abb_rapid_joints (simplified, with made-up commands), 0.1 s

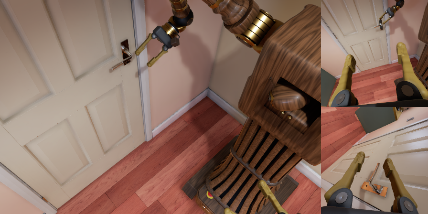R joints 141 32 -70 139 -69 87 138, 273 -513 984, 88 -8 -48, 31 -66 68, 47. L joints 127 29 20 102 51 -64 41, 444 75 1055, -13 -98 -16, -99 12 2, 100. Torso joints 391. Camera 725 77 1727, -38 -42 -82, -74 67 0
T_ROB_R: MoveAbsJ [141.4,32.4,-69.6,139.1,-68.7,87.3,138.0], v10, fine, tool0;
T_ROB_R: g_MoveTo 47.4;
T_ROB_L: MoveAbsJ [126.5,28.6,20.1,101.6,51.1,-64.0,40.7], v10, fine, tool0;
T_ROB_L: g_MoveTo 100.0;
Set_torso [390.9];

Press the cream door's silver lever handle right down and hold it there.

T_ROB_R: MoveAbsJ [137.2,34.8,-59.4,140.5,-49.6,85.7,125.0], v500, fine, tool0;
T_ROB_L: MoveAbsJ [126.5,28.6,20.2,101.5,51.1,-64.1,40.7], v10, fine, tool0;
